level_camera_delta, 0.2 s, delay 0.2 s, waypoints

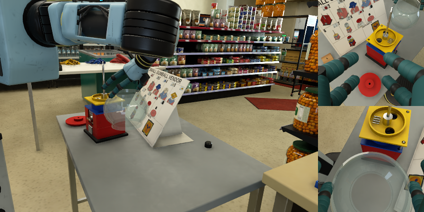R -122 187 811, -52 74 43, 63 0 77, 112, tips 19 -73 127, 19 73 127, -19 63 131, -19 -64 131. L -422 48 1081, 73 65 -21, -28 0 -96, 32, tips 19 24 131, 19 -24 131, -19 -24 131, -19 24 131. Base. Camera 432, 1 30 96, 100 -3 0

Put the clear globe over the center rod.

R489388538501484500500t500499501i500501500m500482504r500517504 L500500500500500500500t500500500i500499500m500500500r500500500
